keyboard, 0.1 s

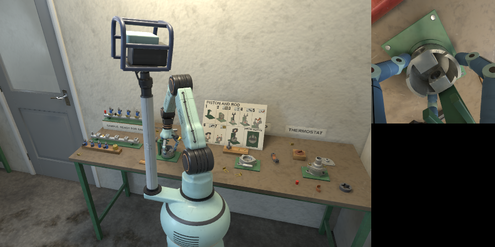R -147 945 1362, -5 99 -16, -97 -8 -23, 76, tips 0 -46 146, 40 22 146, -40 22 146. Base. Camera 996, -2 49 87, 100 3 0

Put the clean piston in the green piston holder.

> r2 x15
